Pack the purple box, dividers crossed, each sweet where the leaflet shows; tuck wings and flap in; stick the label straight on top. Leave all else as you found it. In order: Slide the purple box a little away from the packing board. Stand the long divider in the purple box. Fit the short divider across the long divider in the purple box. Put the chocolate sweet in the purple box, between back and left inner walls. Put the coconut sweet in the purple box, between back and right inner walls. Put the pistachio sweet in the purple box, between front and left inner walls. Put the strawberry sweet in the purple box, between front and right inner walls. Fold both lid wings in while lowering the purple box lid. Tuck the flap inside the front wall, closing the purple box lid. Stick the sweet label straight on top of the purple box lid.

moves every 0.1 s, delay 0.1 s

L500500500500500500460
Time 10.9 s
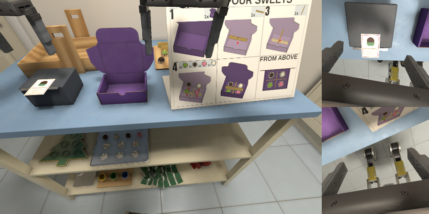C545 R508533316500600500599500489110e571491282 L416540332500600500599500489110e386501269

L504503500501499500460
L511507501503498500460
L522514503506497500460
L533520505508495500464
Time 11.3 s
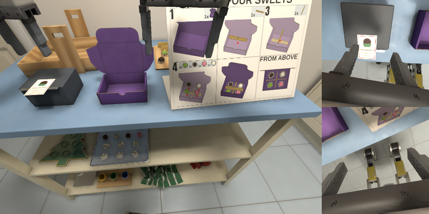C545 R508533316500600500599500489110e571491282 L420542332500600503600500491044e386501269

L541525506511493500500
L546527506513493499500
L545527506513493499500
L542525506511493499500
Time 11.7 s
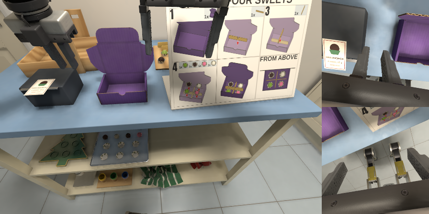C545 R508533316500600500599500489110e571491282 L437553335499598519600501501022e387502272

L534520504509495499500
L524513503506497500500
L513507502504498500500
L505503501
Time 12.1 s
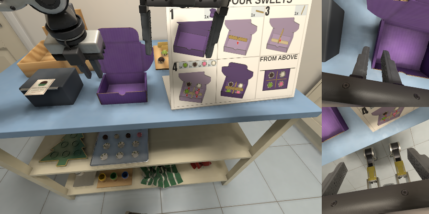C545 R508533316500600500599500489110e571491282 L450560337497595530600501508022e393500278

hold
hold
L500501500
L500506500
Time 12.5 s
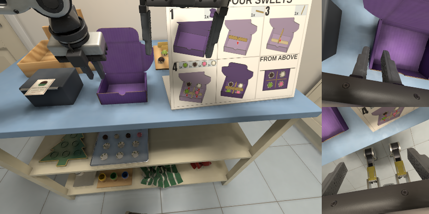C545 R508533316500600500599500489110e571491282 L451561337497595531600500509022e393500278

L500512500
L500517500
L500519499
L500518499
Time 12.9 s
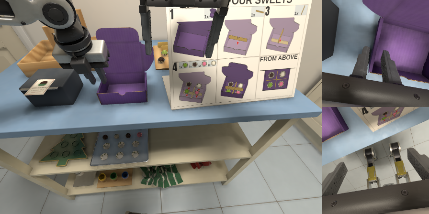C545 R508533316500600500599500489110e571491282 L451566337497595531600500509022e393502279

L500514500
L500508500
hold
hold
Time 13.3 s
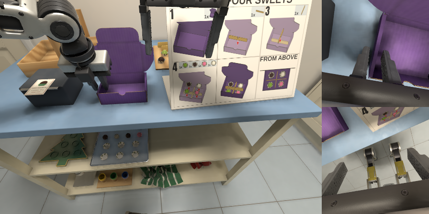C545 R508533316500600500599500489110e571491282 L451571336497595531600500509022e393504281

L500499500500501500496
hold
hold
L500500500500500500496
hold
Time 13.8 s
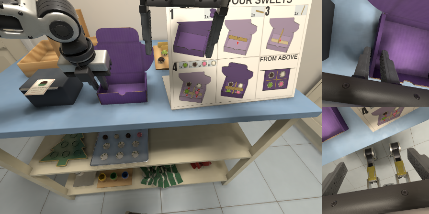C545 R508533316500600500599500489110e571491282 L451571336497595531600500508014e393504280

L500500500500500500496
hold
L500500500500499500497
hold
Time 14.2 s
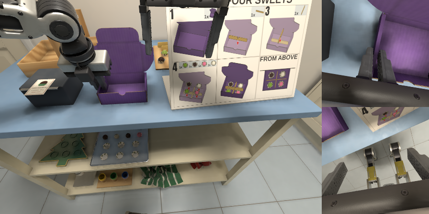C545 R508533316500600500599500489110e571491282 L451571336497595531600500508006e393504280

L500500500500500500497
hold
hold
L500500500500500500506
hold
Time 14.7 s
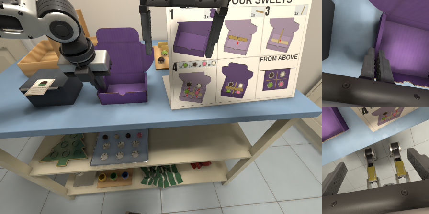C545 R508533316500600500599500489110e571491282 L451571336497595531600500508006e393504280

hold
hold
hold
L496500495
L492500488
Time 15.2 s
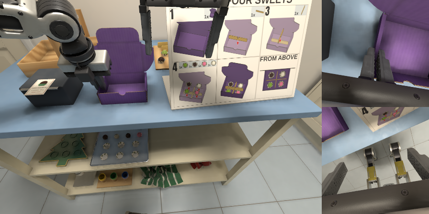C545 R508533316500600500599500489110e571491282 L451571336497595531600500508006e393504280

L489500481e482512486
L487500478e481515484
L488501481
L492501486
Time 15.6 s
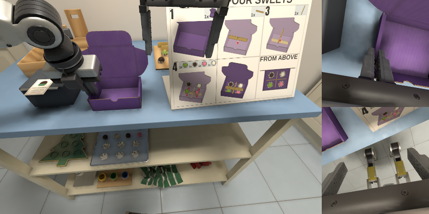C545 R508533316500600500599500489110e571491282 L446571328498595531600500508006e387508275

L496501493
hold
hold
L499500500500500500514
hold
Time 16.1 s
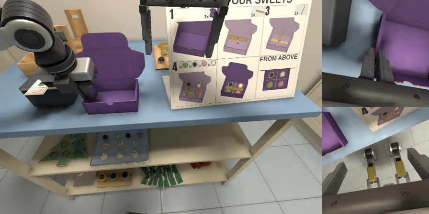C545 R508533316500600500599500489110e571491282 L444571326497595531600500508006e384510272

hold
L501500500
hold
hold
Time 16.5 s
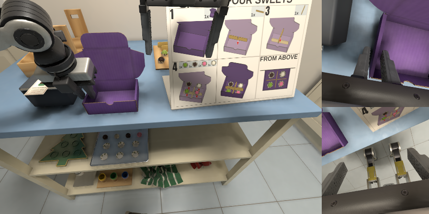C545 R508533316500600500599500489110e571491282 L444571326497595531600500508020e384510272

hold
R500499500 L500499500
R500495500e500495500 L500495500e500495500
R500489500e500489500 L500489500e500489500
R500484500e500483500 L500484500e500483500
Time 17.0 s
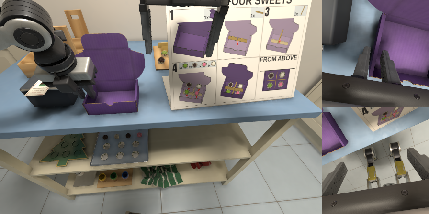C546 R508533316500600500599500489110e571492282 L444571325497595531600500508020e384511272

R500479500e500480500 L500480500e500480500
R500475500e499477500 L500475500e500478499
R500474500e499477499 L500474500e500477499
R500477500e499478500 L500477500e500479499
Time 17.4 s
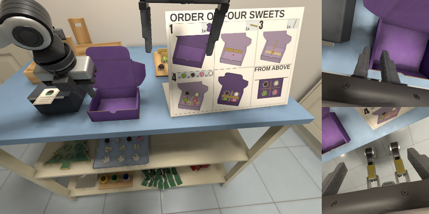C545 R508532316500600500599500489110e570492282 L444570326498595531600500508020e384511272

R500479500e500480500 L500479500e500480500
R500481500e500481500 L499481500e500480500
R500482500e500481500 L500481500e500481500
R500481500e500481500 L500480500e500481500
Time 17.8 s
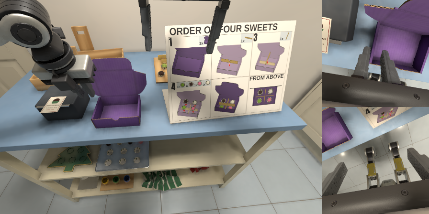C545 R508531316500600500599500489110e570492282 L444569326497595531600500508020e384510272

R500480500e500480500 L500481500e500481500
R500481500e500480500 L500481500e500480500
R500481500e500480500 L500480500e500480500
R500481500e500481501 L500481500e500480500
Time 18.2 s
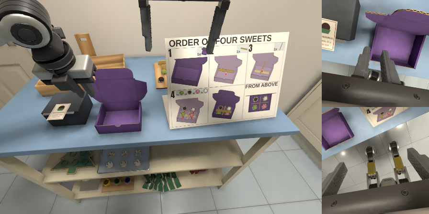C545 R508532316500600500599500489110e570492282 L444569326498595531600500508020e384511272

R500480500e500480501 L500481500e500480500
R500479500e500479500 L500479500e500479500
R500479500e500479500 L500479500e500479500
R500480500e500479500 L500480500e500480500
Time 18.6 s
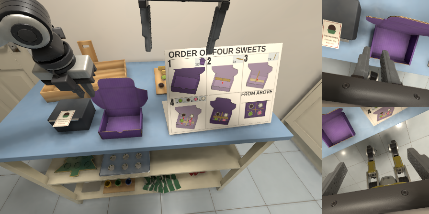C545 R508532316500600500599500489110e570492282 L444569326498595531600500508020e384511272

R500481500e500480500 L500481500e500480500
R500480500e500480500 L500480500e500480500
R500481500e501480500 L500481500e500480500
R500485500e501481501 L500485500e500481501
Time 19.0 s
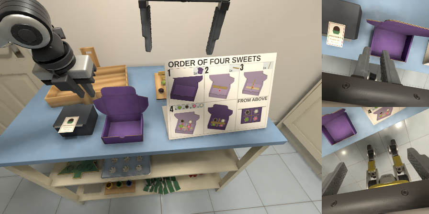C545 R508532315500600500599500489110e570492282 L444569326498595531600500508020e384511272

R500491500e501487501 L500491500e500486501
R500496500 L500496500
hold
hold
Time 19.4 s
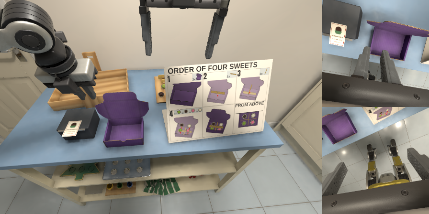C545 R508534315500600500599500489110e571491282 L444571325497595531600500508020e384510272

hold
hold
B500500501
B501500509
B503500525
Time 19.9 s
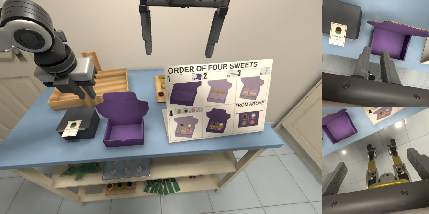C545 R508533315500600500599500489110e571491282 L444571326497595531600500508020e384510272

L499500500 B505500542
R498500501 B506500556
L498500499500499500500 B507501564
B508501567
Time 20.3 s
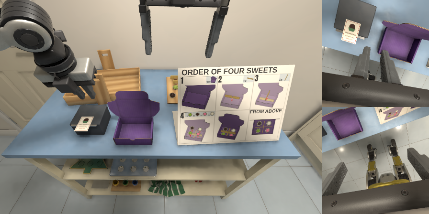C545 R508533316500600500599500489110e570491282 L444571325497595531600500508020e384510272

B508500564
R500500500 B506500557
B505500545
L501500500 B503500528
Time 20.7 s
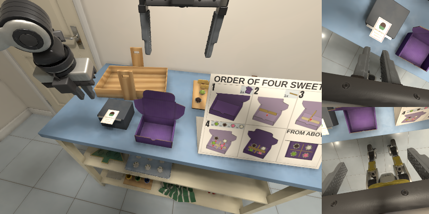C546 R508533316500600500599500489110e570491282 L444571325497595531600500509020e384510271

R501500500 B501500511
R503500500 L502500501 B500500502
B500500501
B501500504
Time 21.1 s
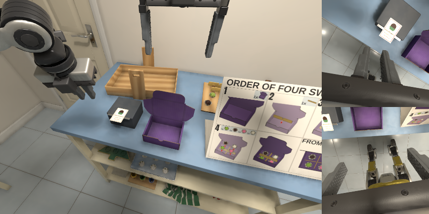C545 R508533316500600500599500489110e570491282 L444571326497595531600500509020e384510272

L500500500 B501500506
B501500508
L500500500500501500500 B501500510
B501500511
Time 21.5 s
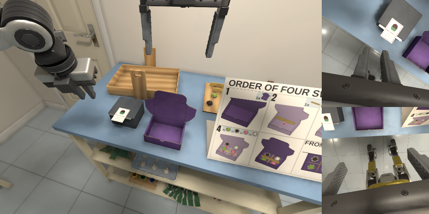C545 R508533315500600500599500489110e571491282 L444571325497595531600500509020e384510272

L500500500 B501500512
B502500513
B502500514
B502500515
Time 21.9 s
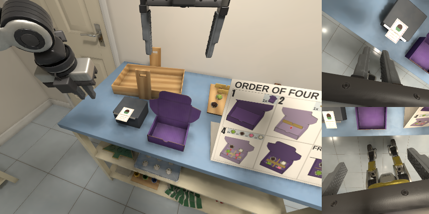C545 R508533316500600500599500489110e571491282 L444571325497595531600500508020e384510272

B502500516
B502500517
B502500518
B502500518
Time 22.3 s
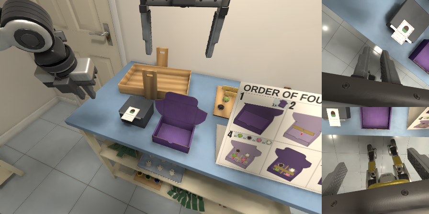C545 R508533316500600500599500489110e571491282 L444571325497595531600500508020e384510272

B502500518
B502500517
B502500517
B502500517
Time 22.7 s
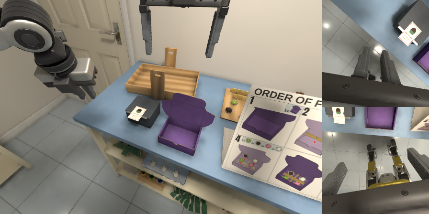C545 R508533316500600500599500489110e571491282 L444571325497595531600500508020e384510272

B502500517
B502500516
B501500515
B501500514
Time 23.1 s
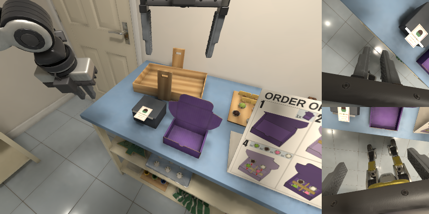C545 R508533316500600500599500489110e571491282 L444571325497595531600500508020e384510272

B501500513
B502500512
B502500511
B501500509
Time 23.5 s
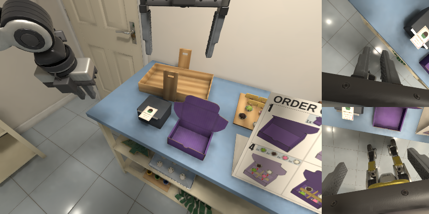C545 R508533316500600500599500489110e571491282 L444571325497595531600500508020e384510272

B501500507
B500500506
B500500504
B500500502
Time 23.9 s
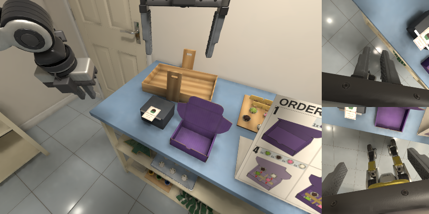C545 R508533316500600500599500489110e571491282 L444571325497595531600500508020e384510272

hold
B500500501
hold
B500500502
B501500502
